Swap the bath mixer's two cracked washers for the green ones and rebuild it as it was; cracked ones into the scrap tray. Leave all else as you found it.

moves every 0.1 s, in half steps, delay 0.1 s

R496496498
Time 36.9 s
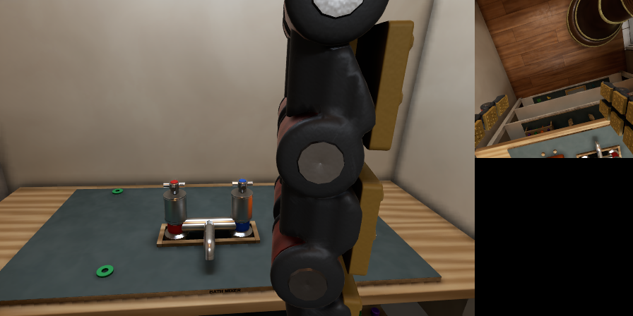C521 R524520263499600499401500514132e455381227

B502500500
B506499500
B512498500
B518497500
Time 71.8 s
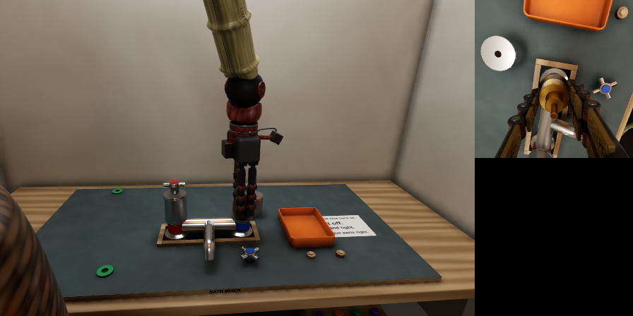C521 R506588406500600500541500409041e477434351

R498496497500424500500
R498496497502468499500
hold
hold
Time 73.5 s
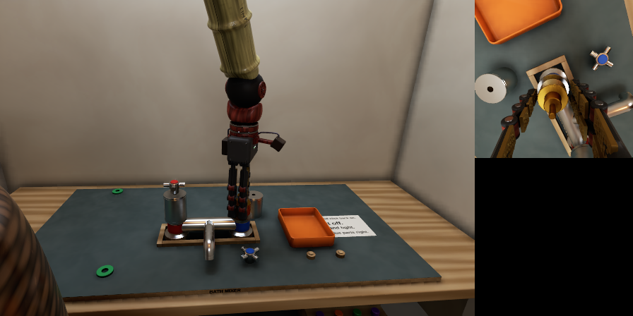C521 R506588406500600500463500407053e477434351

R497498499500622500500
R499496498500622500500
R498496497500620500500
R499496498500620500500
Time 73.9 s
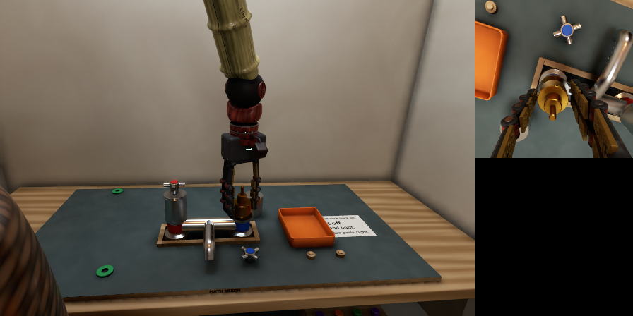C521 R506588406500600500406500465053e477434351

R496496498501620502500
R497496499501620502500
R499496498500620500500
R499496498500620500500
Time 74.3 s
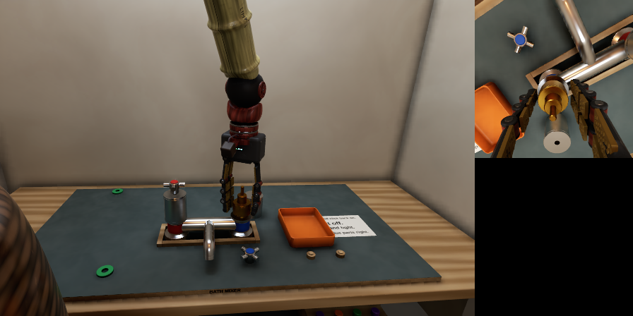C521 R506588406500600500411500546053e477434351

R497496499500622500500
R496496498500622500500
R498496497500620500500
R498496497501620502500
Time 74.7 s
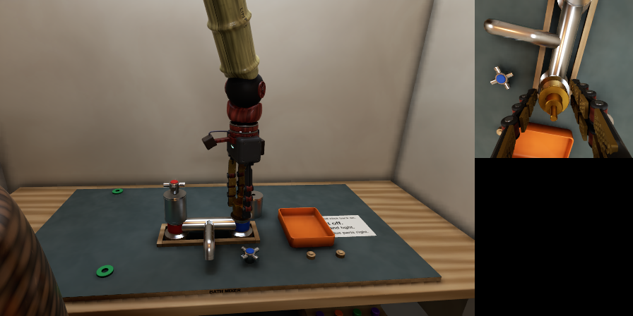C521 R506588406500600499475501597053e477434351

R499496498503620501500
R499496498500620500500
R497496499500620500500
R497496499500622500500
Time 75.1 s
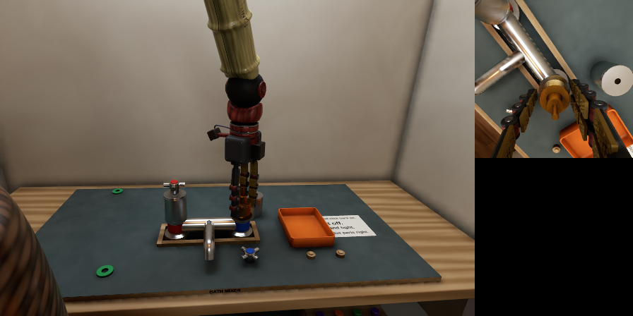C521 R506588406500600500555500584053e477434351

R496496498500622500500
R498496497500620500500
R499496498500620500500
R499496498502612499500
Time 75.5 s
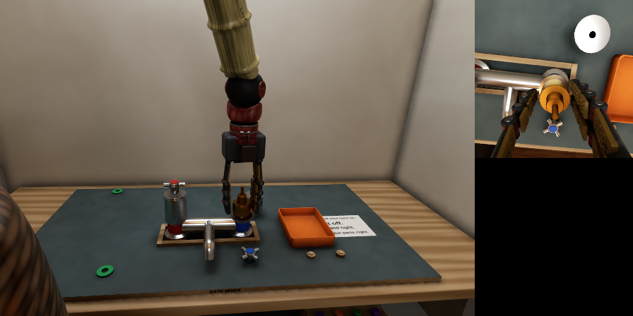C521 R506588406500600499599500515053e477434351

R497496499502574499500
R496496498500532500500
hold
R499498498500500500460
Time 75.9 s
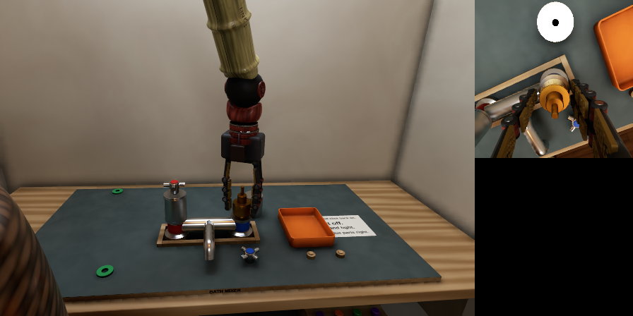C521 R506588406500600500596500471053e477434351

R499498498500498500460
R499496498500498500460
Re502500511
R496496498502500499460
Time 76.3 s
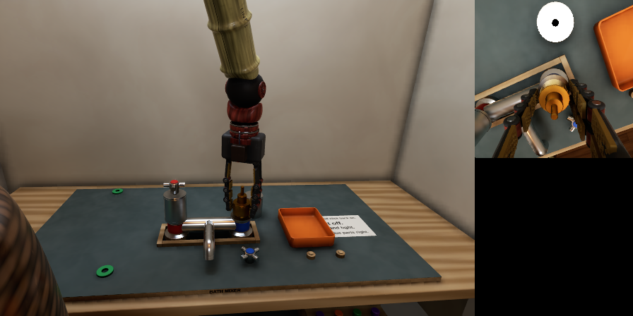C521 R506588406500600499596500472046e477434351

R496498498502500499460
R496496498500500500490
R496496498500500500490
R496496498500500500490
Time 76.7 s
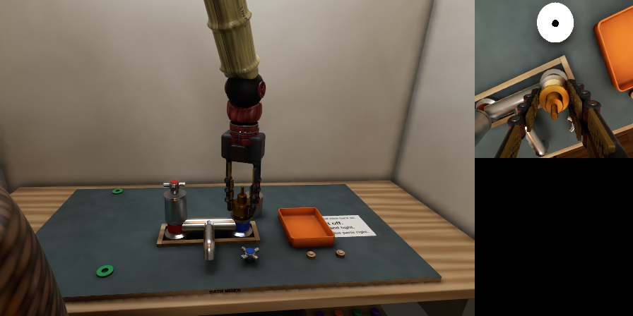C521 R506588406500600500596500472042e477434352

hold
R496496498500492500500
R496496498500454500500
R496496498500410500500
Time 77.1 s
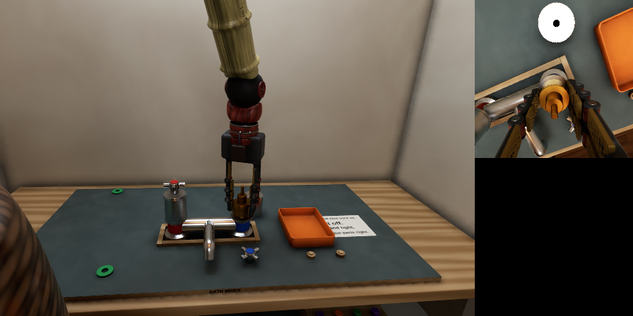C521 R506588406500600500597500476041e477433351

R496496498500384500500
R496496498499378498500
R496496498499378498500
R496496498499378498500
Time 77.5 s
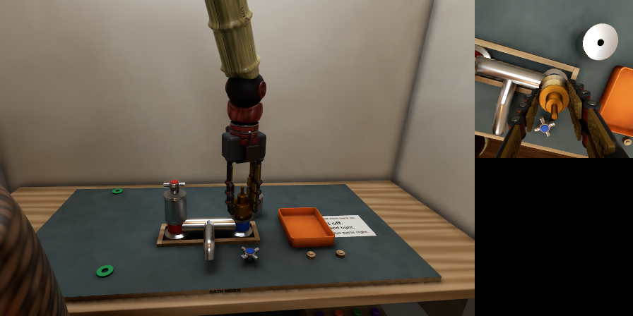C521 R506588406500600500586500550041e477433351

R496496498500378500500
R496496498500378500500
R496496498500378500500
R496496498500378500500
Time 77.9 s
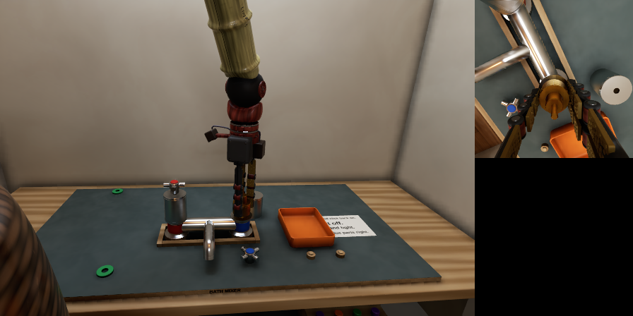C521 R506588406500600500521500598041e477433351

R496496498500378500500
R494496499500378500500
R494496499500378500500
R494496499500378500500
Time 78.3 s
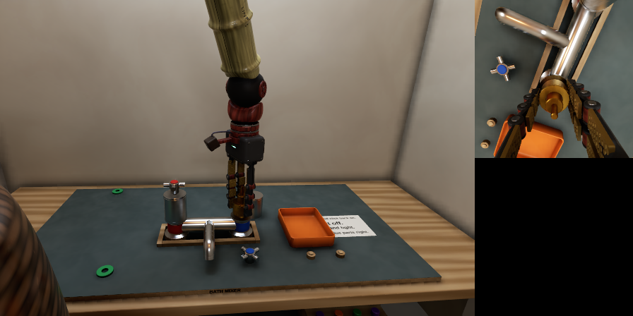C521 R507588406500600500441500581041e477433351

R495496496499378498500
R495496496499376498500
R495496496499376498500
R495496496499378498500
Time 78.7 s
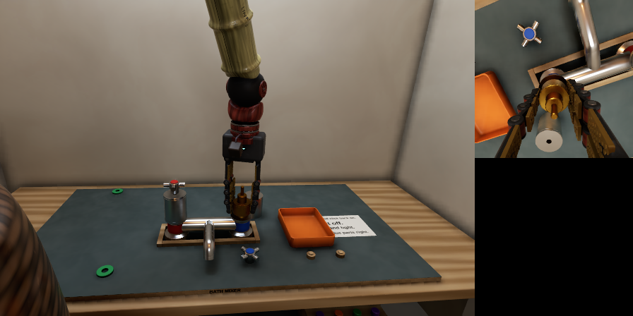C521 R507588406500600500401500510041e477433351

R495496496501378497500
R495496496501378497500
R495496496501378497500
R495496496501378497500
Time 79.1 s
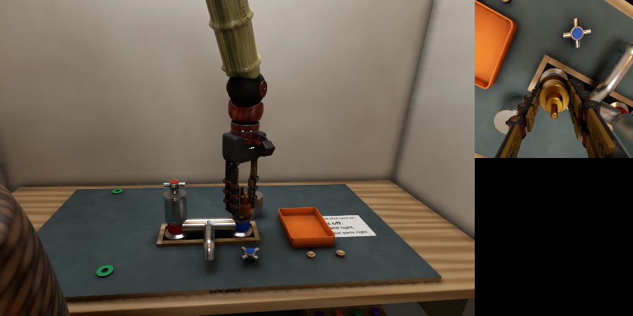C521 R506588406499600500426499433041e477433351

R495496496501378497500
R495496496502378499500
R495496496502378499500
R495496496502378499500
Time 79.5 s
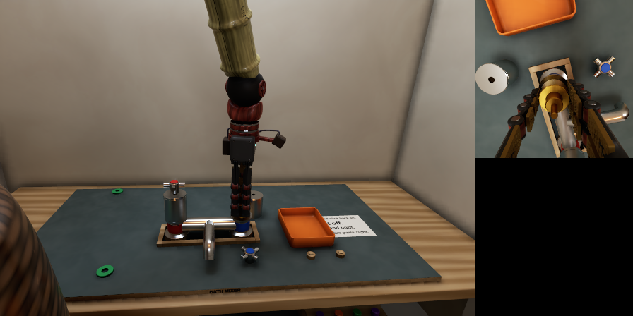C521 R506588406500600499500499400041e477433351

R496496498502376499500
R496496498500384500512
R498496497500424500500
hold
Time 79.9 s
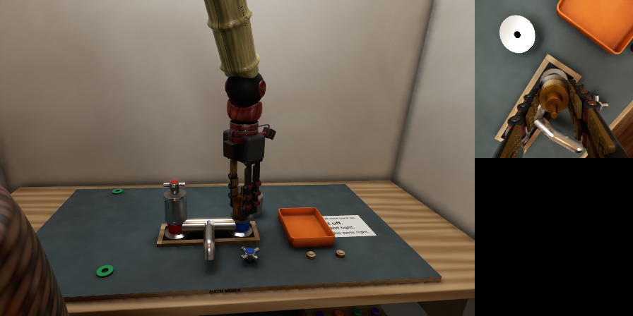C521 R506588406500600499572500430041e477433351

R498496497500494500500
hold
hold
R497496499
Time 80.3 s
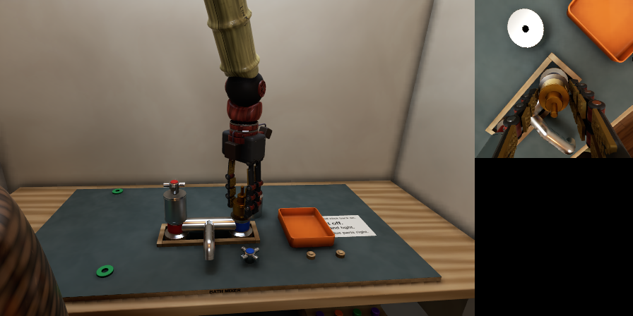C521 R506588406500600499576500435053e477433351

hold
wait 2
R499496498502546499500
R499496498502592499500
R498496497501618502500
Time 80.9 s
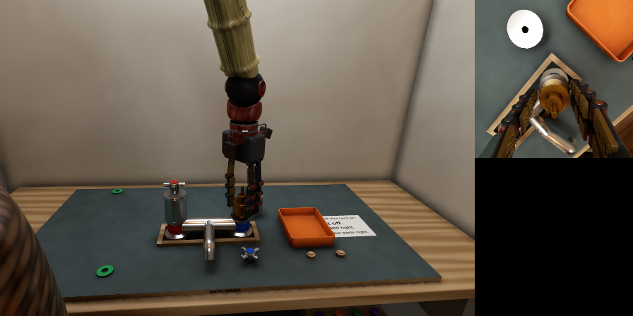C521 R506588406500600500569500428053e477433351

R498496497501620502500
R499496498500622500500
R499498498500620500500
R497498499500620500500
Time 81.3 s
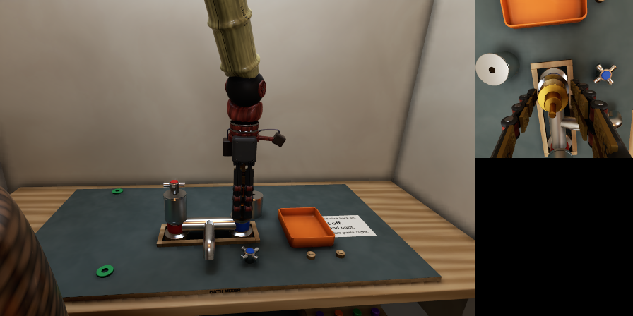C521 R506588406500600500494500400054e477433351

R497496499500620500500
R499496498500622500500
R499496498501622502500
R498496497501620502500
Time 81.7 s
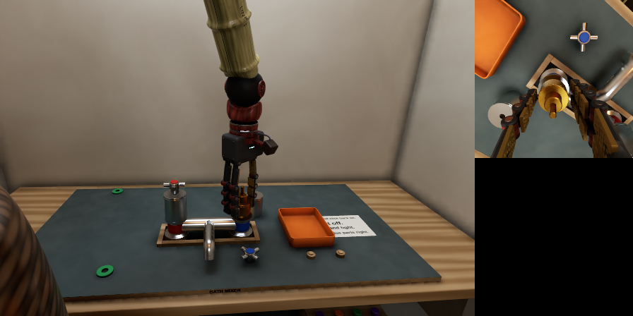C521 R506588406500600500422500438053e477433351

R498496497500620500500
R498496497500620500500
R497496499500620500500
R497496499501620502500
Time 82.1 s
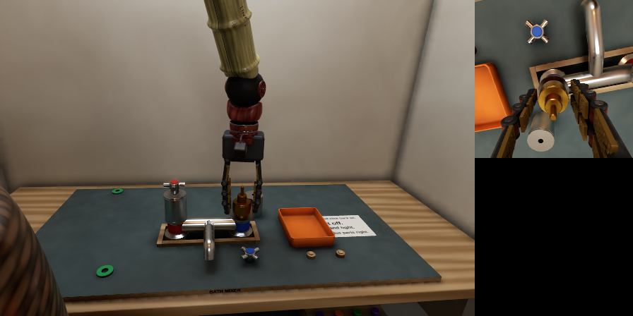C521 R506588406500600500401500517053e477433351

R499496498501620502500
R498496497501622502500
R499496498500622500500
R498496497500620500500
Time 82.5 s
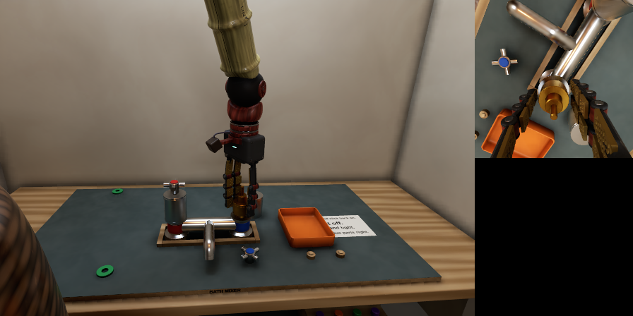C521 R506588406500600500446500584053e477433351

R497496499500620500500
R497496499501620502500
R497498499501620502500
R498498497500620500500
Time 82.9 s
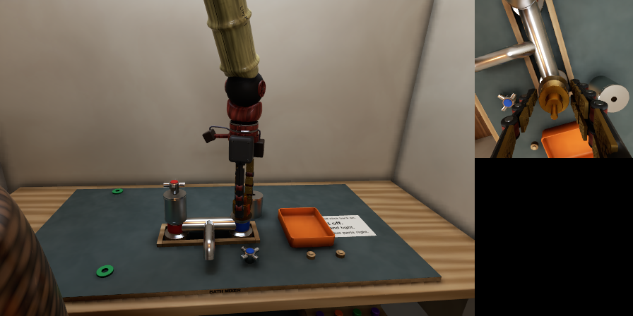C521 R506588406500600500527500596054e477433351

R498496497500620500500
R499496498500620500500
R499496498501622502500
R497496499501622502500
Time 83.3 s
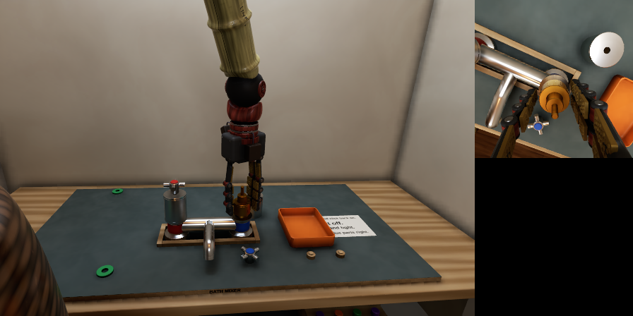C521 R506588406500600500589500545053e477434351

R496496498500612500500
R498496497500574500500
hold
R499496498
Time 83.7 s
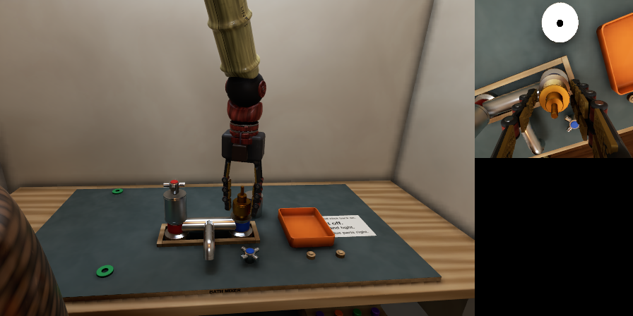C521 R506588406500600500597500474053e477434351

R497496499500500500460
R497496499500500500460
R497496499500500500460
hold
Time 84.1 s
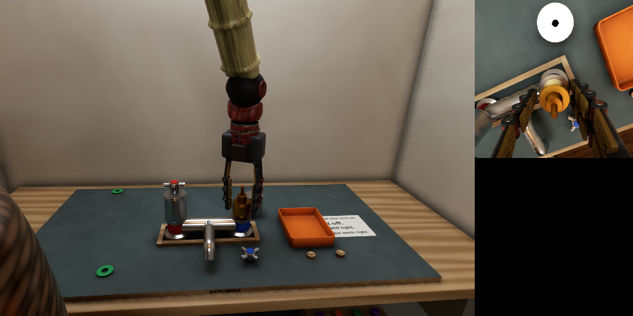C521 R506588406499600500596500471054e477434351

R498496497501500497460
R498496497501500497460
R498496497500498500490
R498496497498500501490
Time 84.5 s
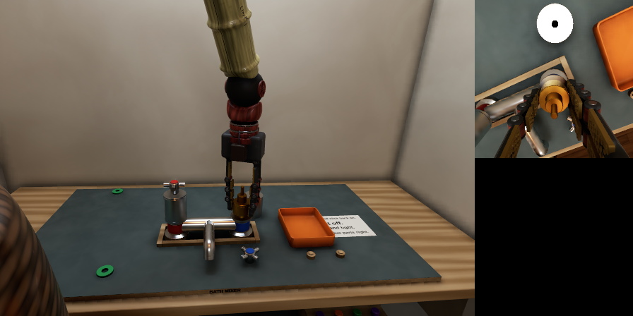C521 R506588406501600500596499471042e477433351

R498496497500500500490
hold
R498496497500492500500
R498496497500454500500
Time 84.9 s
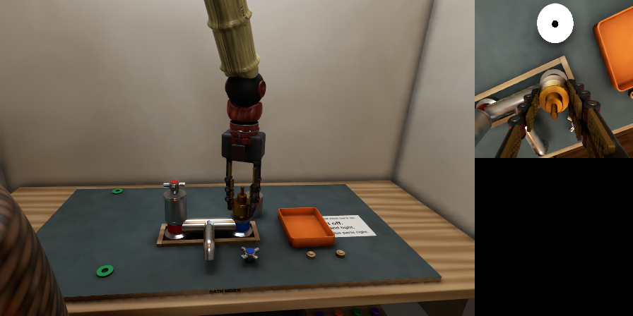C521 R506588406500600500596500472041e477433351

R498496497500410500500
R498496497500384500500
R498496497499378498500
R498496497499380498500
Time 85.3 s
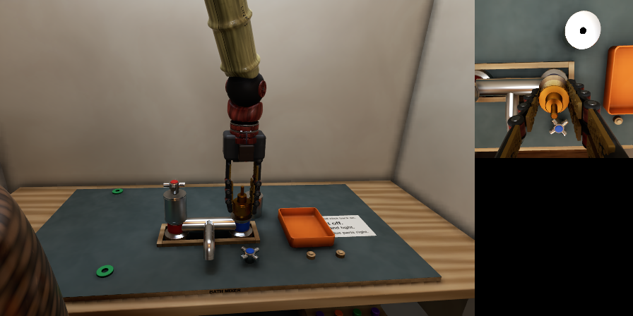C521 R506588406500600500598500522041e477433351

R498496497499380498500
R498496497502380499500
R498496497502378499500
R498496497501378497500
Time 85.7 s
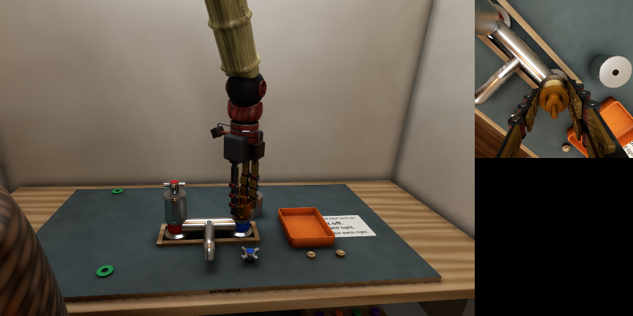C521 R506588406500600500550500587041e477433351

R496496498501378497500
R496496498502380499500
R496496498500380500500
R496496498500380500500
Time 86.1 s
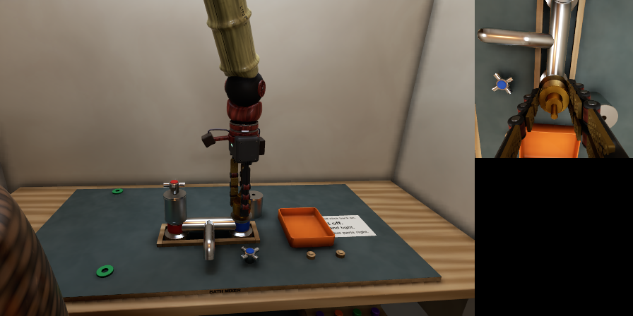C521 R506588406500600500468500595041e477433351

R496496498500378500500
R496496498499378498500
R496496498499380498500
R496496498499380498500
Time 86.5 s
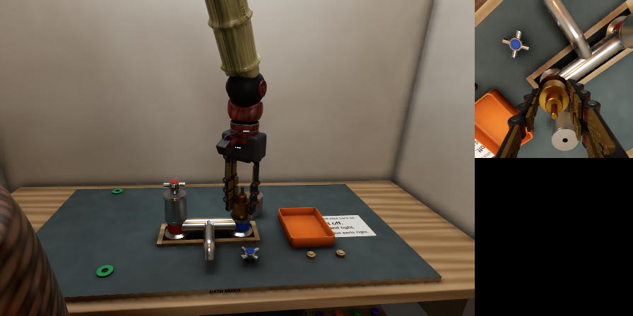C521 R506588406500600500405500530041e477433351

R496496498499378498500
R496496498501378497500
R496496498501380497500
R496496498501380497500
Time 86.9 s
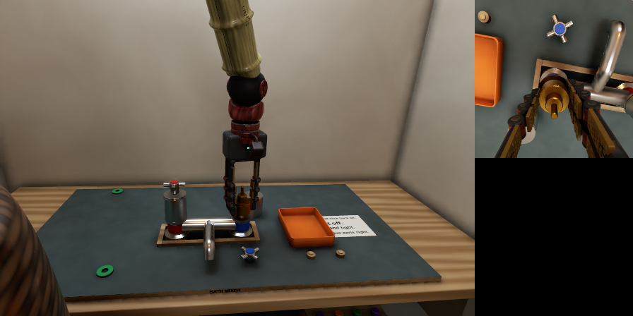C521 R507588406499600500409499458041e477433351

R496496498501378497500
R496496498501378497500
R496496498502380499500
R496496498502380499500
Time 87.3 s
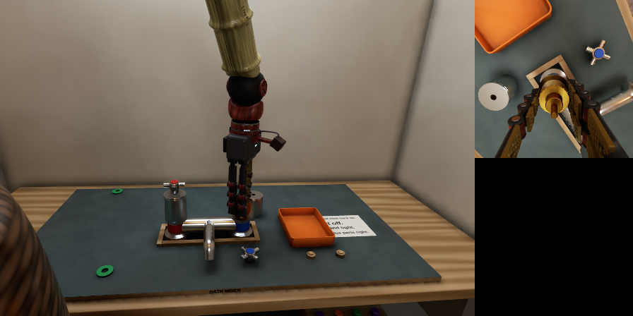C521 R507588406500600499470499405041e477433351

R495496496502380499500
R495496496502378499500
R495496496502386499512
R496496498502426499500
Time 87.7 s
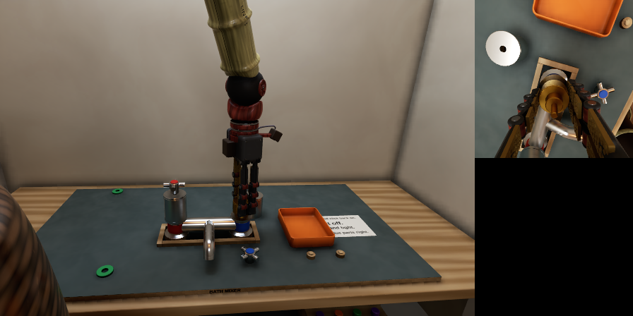C521 R506588406500600499550499414041e477433351

R496496498501468502500
R498496497501494502500
Re503502512
R498496497
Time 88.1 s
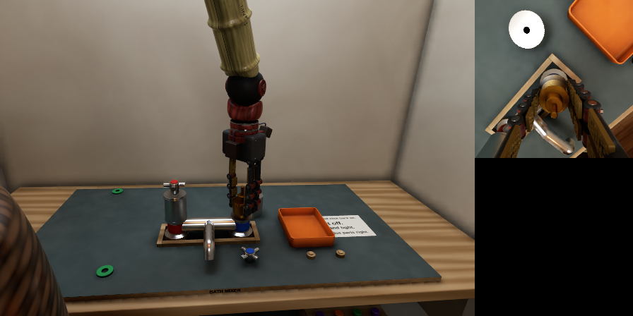C521 R506588406500600500576500436044e477433351

hold
hold
hold
hold
R497496499500546500500
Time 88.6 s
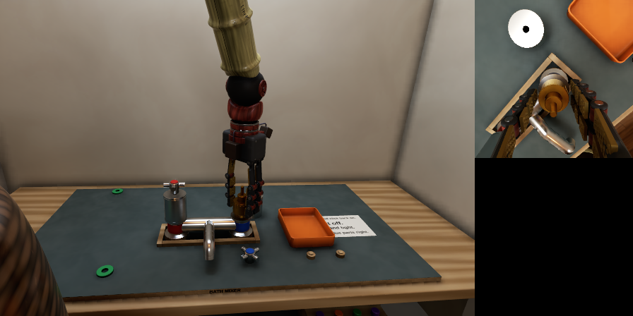C521 R506588406500600500576500435053e477433351

R497496499500592500500
R497496499500618500500
R499496498500620500500
R499496498500620500500
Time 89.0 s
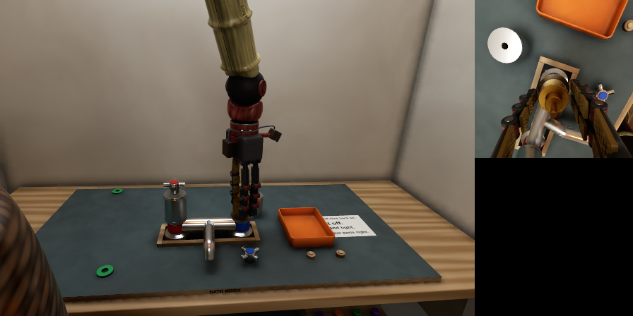C521 R506588406500600500535500406053e477433351

R499496498500620500500
R497496499500620500500
R496496498500620500500
R496496498500620500500
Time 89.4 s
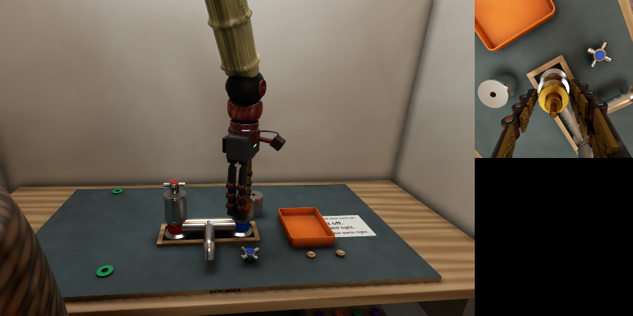C521 R506588406500600500455500411053e477433351

R499496498501620502500
R499496498501620502500
R499496498500612500500
R497496499500574500500
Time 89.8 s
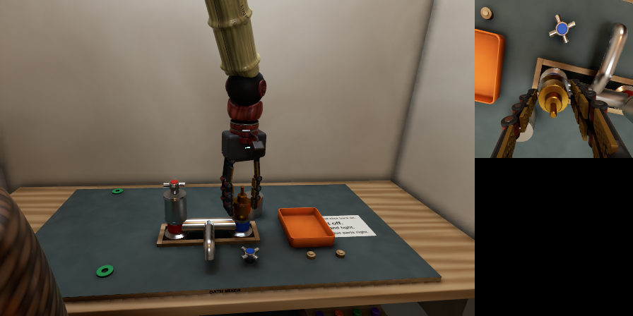C521 R506587406500600500403500474053e477433351

R497496499
hold
R498496497500500500460
R499496498500500500460
